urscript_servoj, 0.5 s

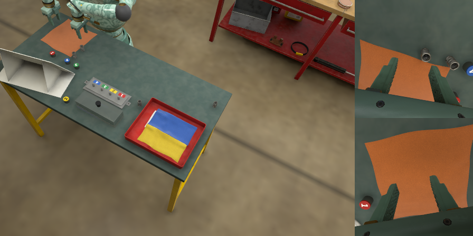R joints 119 35 -97 122 136 -102 29, 403 -111 974, -1 1 -100, -100 2 1, 52. L joints 124 32 -103 120 136 -96 23, 408 103 974, -2 0 -100, 100 0 -2, 52. Torso joints 246. Base. Camera 1416 1145 2271, -50 -16 -85, -45 89 9
servoj([2.0797, 0.6106, -1.6977, 2.1332, 2.3665, -1.7800, 0.4979]) # right
rq_move(134) # right
servoj([2.1692, 0.5630, -1.8014, 2.0906, 2.3804, -1.6760, 0.3950]) # left
rq_move(134) # left
set_torso([0.246])
set_base([0.000, 0.000, 0.0000])

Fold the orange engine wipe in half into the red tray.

servoj([2.0798, 0.6095, -1.6978, 2.1326, 2.3665, -1.7800, 0.4982]) # right
servoj([2.1690, 0.5641, -1.8014, 2.0910, 2.3802, -1.6761, 0.3944]) # left
set_base([-0.001, -0.049, 0.0003])
